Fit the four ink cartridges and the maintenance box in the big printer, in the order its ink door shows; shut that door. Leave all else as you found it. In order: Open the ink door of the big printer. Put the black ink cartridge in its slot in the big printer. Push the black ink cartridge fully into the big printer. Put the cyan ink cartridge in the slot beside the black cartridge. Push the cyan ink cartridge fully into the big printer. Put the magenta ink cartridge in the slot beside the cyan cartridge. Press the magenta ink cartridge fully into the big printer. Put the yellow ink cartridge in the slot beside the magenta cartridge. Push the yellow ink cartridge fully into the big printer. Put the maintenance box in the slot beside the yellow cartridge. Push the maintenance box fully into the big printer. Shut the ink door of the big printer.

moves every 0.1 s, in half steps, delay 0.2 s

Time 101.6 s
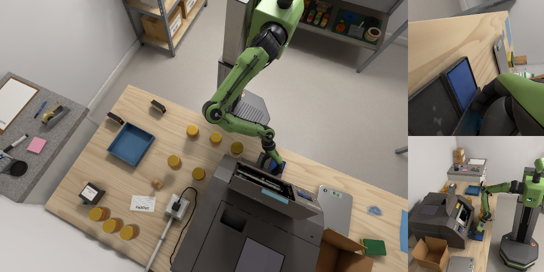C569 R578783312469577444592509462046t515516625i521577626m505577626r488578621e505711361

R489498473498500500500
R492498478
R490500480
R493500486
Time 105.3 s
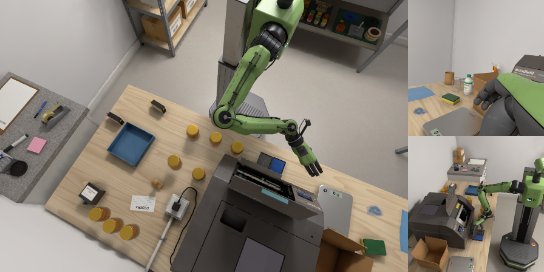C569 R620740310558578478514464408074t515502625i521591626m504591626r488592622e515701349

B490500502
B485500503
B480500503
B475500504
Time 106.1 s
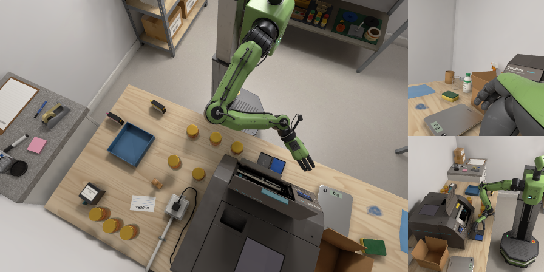C569 R610740318559578479516464408074t515502625i521591626m504591626r488592622e503701356

B452500508
B448499509
B445499510
B441499509
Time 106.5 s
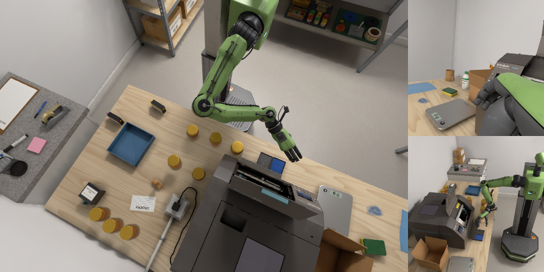C569 R598740328559578480517464409074t515502625i521591626m504591626r488592622e492701363

B438500508
B435499509
B433499511
B431499511
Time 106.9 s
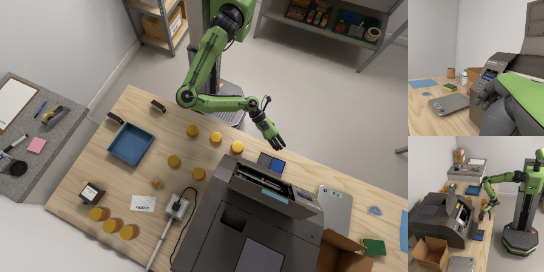C569 R577740344560578482520464409074t515502625i521591626m504591626r488592622e468701377

B429499510
B427499512
B426499511
B425499511
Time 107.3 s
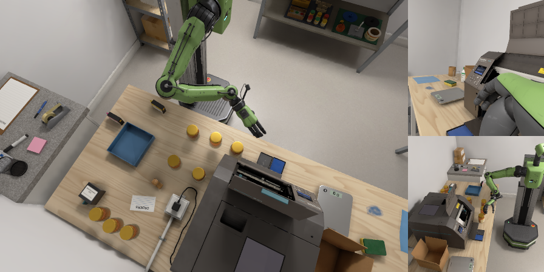C569 R556740360560578484524464410074t515502625i521591626m504591626r488592622e444701389

B425499512
B425499512
B426499511
B427499511
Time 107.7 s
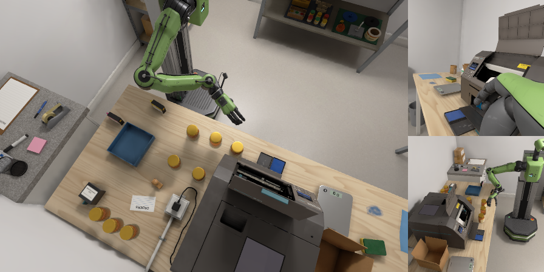C569 R532740376561578486527463411074t515502625i521591626m504591626r488592622e419701402

B428499511
B428499511
B430499511
B433499510
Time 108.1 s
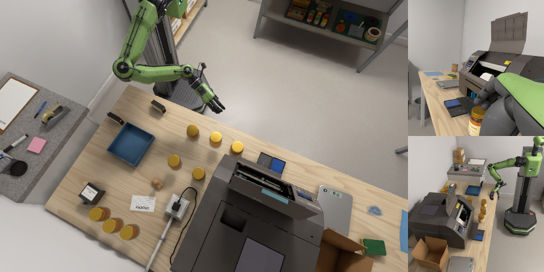C569 R507740392561578488530463412074t515502625i521591626m504591626r488592622e394701413

B435499510
B438500509
B441500509
B444500509
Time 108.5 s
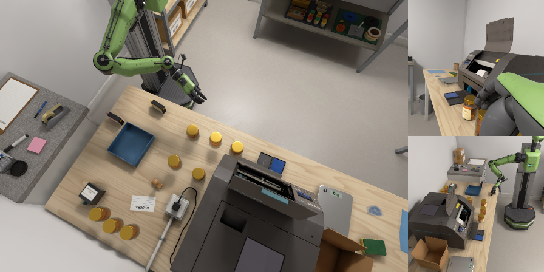C569 R485740405562578490533463413074t515502625i521591626m504591626r488592622e371701422

B448499510
B452500508
B456500506
B460500506
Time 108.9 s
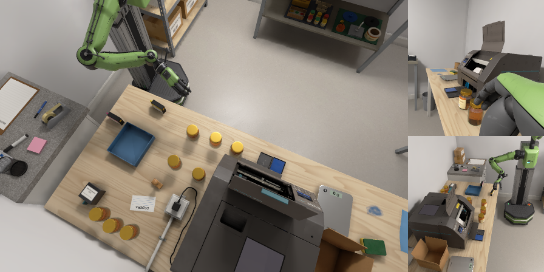C569 R466740415562578492535463414074t515502625i521591626m504591626r488592622e353701429

B465500507
B469500505
B474500505
B479500504
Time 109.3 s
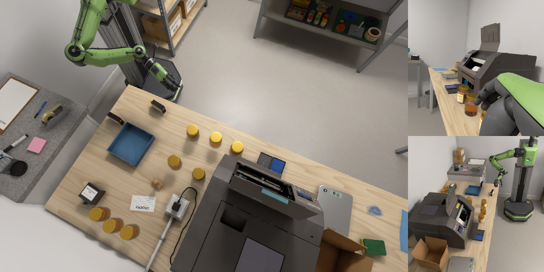C569 R452740422562578493537463414074t515502625i521591626m504591626r488592622e340701434

B485500503
B490500502
B495500501
B499500497
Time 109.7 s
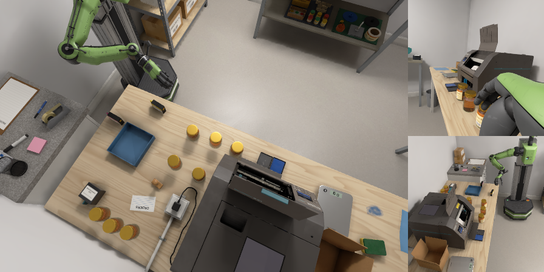C569 R446740425562578494537463415074t515502625i521591626m504591626r488592622e335701435

B500500486
B500500471
B500500457
R496498499 B500500445
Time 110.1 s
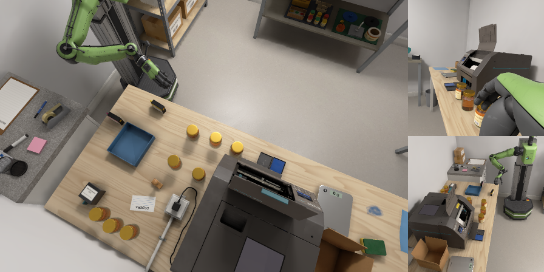C569 R442740423562578492535464414074t515502625i521591626m504591626r488592622e329701437

B500500436
B500500430
R500500500500502500500 B500500427
B500500426
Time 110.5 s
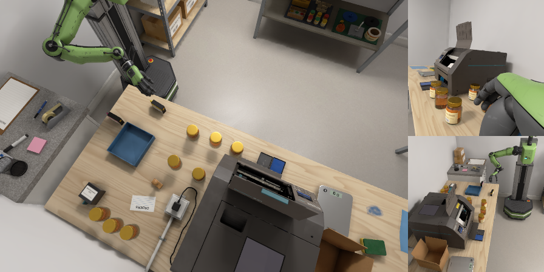C569 R417740410559578482520464409074t515502625i521591626m504591626r488592622e307700443

B500500429
B500500435
B500500443
B500500454
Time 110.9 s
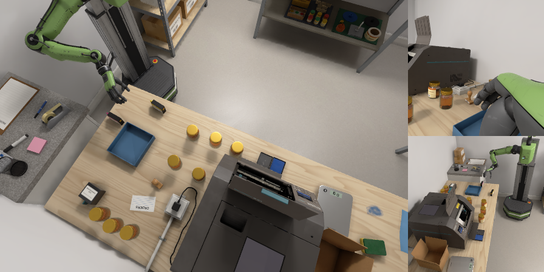C569 R387740400555578470501463407074t515502625i521591626m504591626r488592622e288701453

B500500467
B500500481
R504500501500498500500
hold
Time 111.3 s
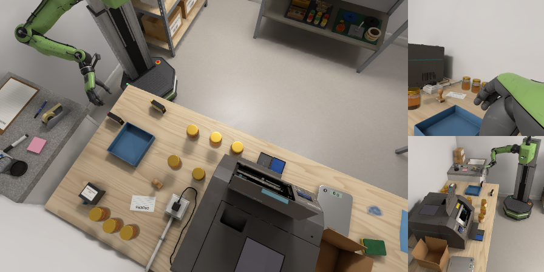C569 R364740397550578463488463408074t515502625i521591626m504591626r488592622e274701463

hold
hold
hold
R490516500507506493500
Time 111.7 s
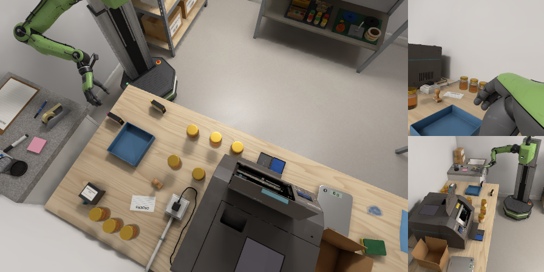C569 R362740397550578463488463408074t515502625i521591626m504591626r488592622e272701464

R476534497515514485500
R464548495522522480500
R458556498525526476500
R453558499525528474500
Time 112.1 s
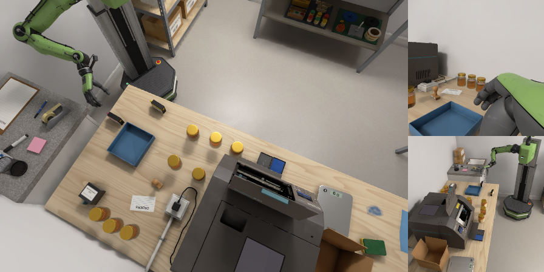C569 R360744397552577464481470407074t515502625i521591626m504591626r488592622e272700464

R451556499523528476500
R458552494516524481500
R469550490509518484500
R489544492504510489500
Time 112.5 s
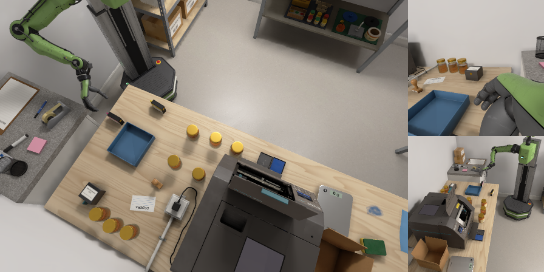C569 R349757396560573466457494410074t515502625i521591626m504591626r488592622e270700467

R509536494499504496500
R523530496498500498500
R525524499
R515514499500500498500
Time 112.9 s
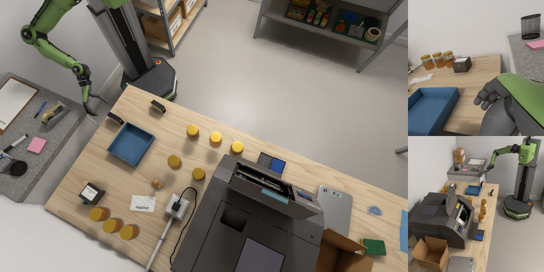C569 R348766394563569464451499413074t515502625i521591626m504591626r488592622e273718475

hold
hold
hold
R505518493499502504500t500507500i500492500m500492500r500491500
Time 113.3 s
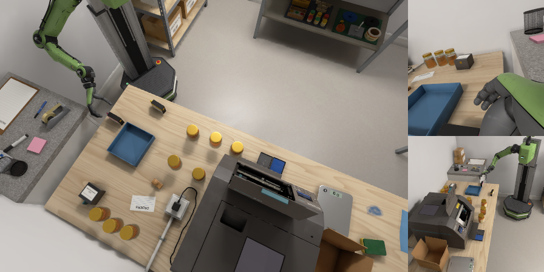C569 R351769394564568464451500413074t515502625i521591626m504591626r488592622e275723477

R513538486501504506500t500511500i500489500m500488500r500488500
R521544486503504507500t500511500i500489500m500488500r500488500
R525540489503502505500t500508500i500496500m500494500r500495500
R525536489503500505500t500503500i500497500r500497500
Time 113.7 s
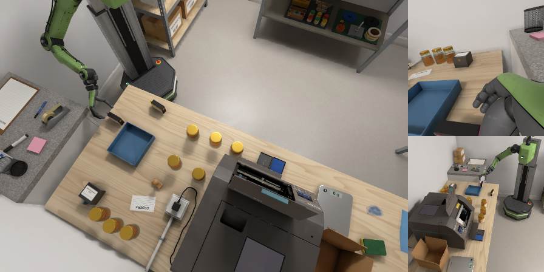C569 R353774392561570463450499414058t515509625i521582626m504582626r488583622e279730480

R522530490t500502500r500499500
R514516493502500502500t500505499i500495499m500497499
R505506497t500501500i500499500m500499500
hold
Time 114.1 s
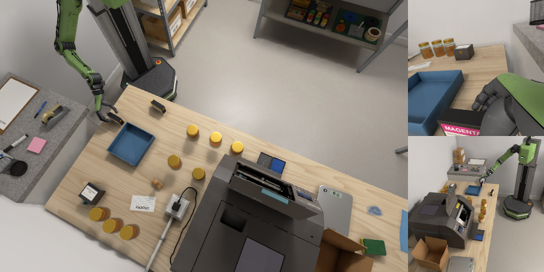C569 R358781390559573465450499414047t515516624i521577625m504578626r488579622e291741482

Rm500501500
Rt500504500i500496500m500495500r500496500
Rt500512500i500488500m500487500r500488500
Rt500512500i500487500m500487500r500488500
Rt500512500i500487500m500487500r500488500
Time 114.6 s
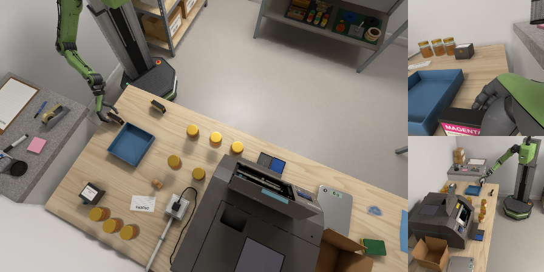C569 R358782390559573465450499414042t515518625i521575626m504575626r488576622e291741482

Rt500511500i500494500m500493500r500489500
Rt500506498i499496498m500498498r500493500
Rt501518494i499491497m501496497r500497499
Rt502530488i499485494m501493496r500495498
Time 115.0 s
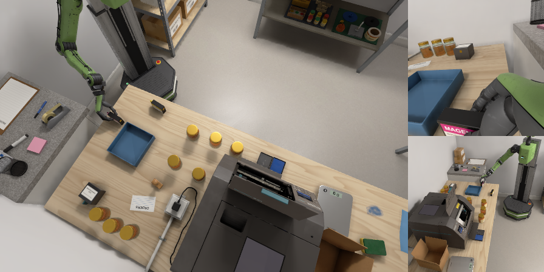C569 R358782390559573465450499414023t515525626i521564626m504563627r487562622e291741482

R500494500t502532487i499483494m501492497
R500472500496500499500t502532487i499481493m500490496r501496498
R500444500494500499500t501531488r501495498
R499420504492504498500i500480493r501496499
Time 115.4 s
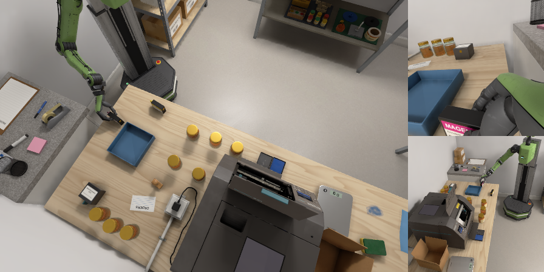C569 R357781390559573465449499414021t517528624i520564626m504563625r487562622e290740482

R498408512494508499500r500497499
R494414531499520494500
R486430550507534487500
R477444563511542486500
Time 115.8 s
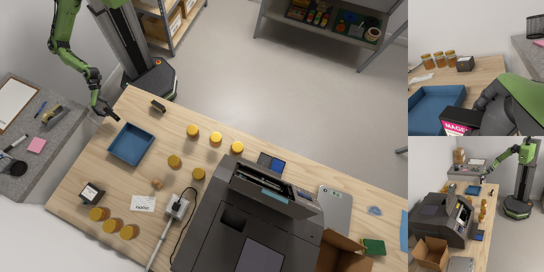C569 R357766391558571460447495415021t517528624i521564626m504563625r487562622e285733478

R472456570511544486500
R468466567509542485500
R468470561506538489500t500531488m501491497r501496499
R471474551504530493500
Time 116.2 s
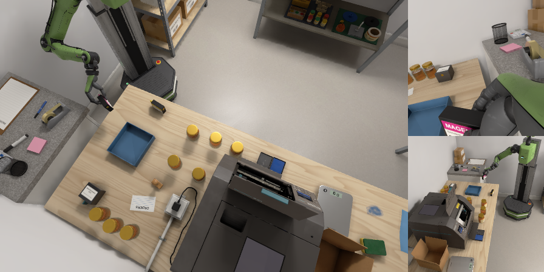C569 R351752405551568446423508437021t517528624i521564626m504563625r487562622e280728476

R478480540503524495500
R487490524503514496500
hold
hold
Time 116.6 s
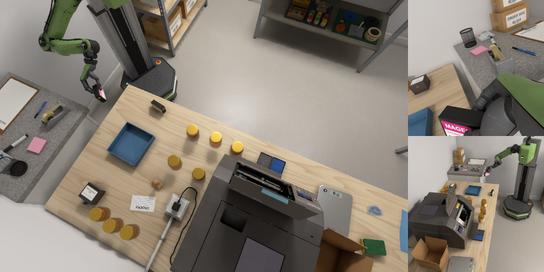C569 R345746414543567439412514454021t516528624i521564626m504563626r488562622e280728477

Rt499531488
R500500500
hold
B500500503
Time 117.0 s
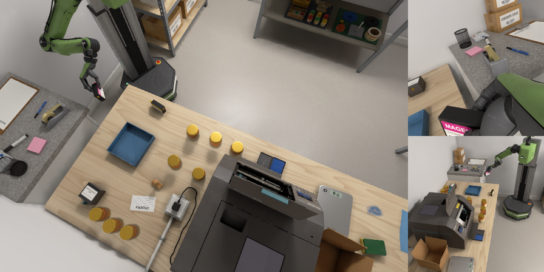C569 R345747415542567439412514455021t516528624i521564626m504563626r488562622e280728477

B500500513
B500500529
B500500544
R504498499 B500500556
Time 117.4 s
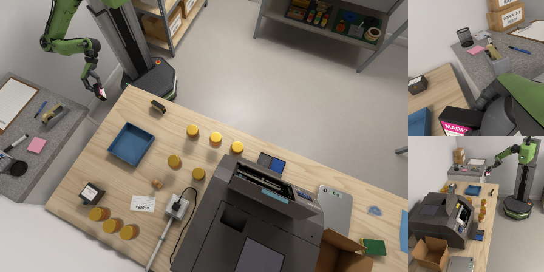C569 R351747414545567440414514452021t516528624i521564626m504563626r488562622e283728474

B500500565
B500500571
R502500502 B500500573
B500500572
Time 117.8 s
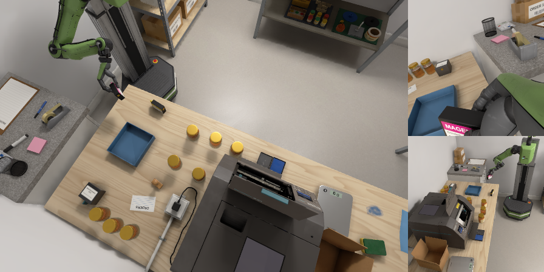C569 R374747416554567448423514438021t516528624i521564626m504563626r488562622e295728465

B500500567
B500500559
B500500549
B500500537
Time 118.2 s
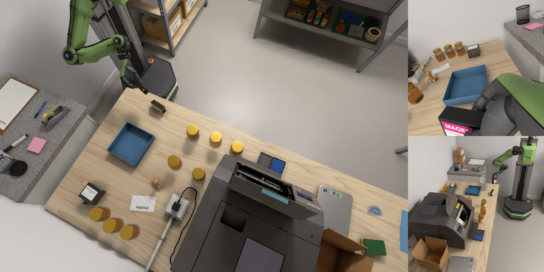C569 R407747424564567462439515422021t516528624i521564626m504563626r488562622e321729454

R498498500 B500500522
B501500508
R496500499 B507500504
B516500508
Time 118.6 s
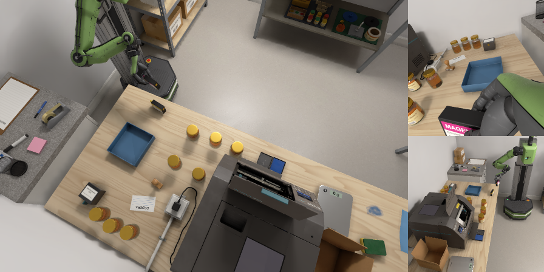C569 R417746429567567467445514418021t516528624i521564626m504563626r488562622e330728451

B526500515
R508502500500500500500 B535501521
Rt498531488r501494498 B544501526
B551501529
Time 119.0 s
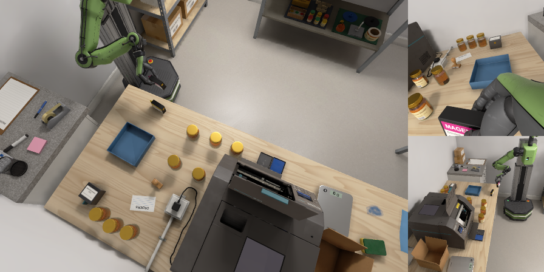C569 R428746428568566469447514416021t516528624i521564626m504563626r488562622e337728449

B557502532
B562502536
B566502537
B568502538
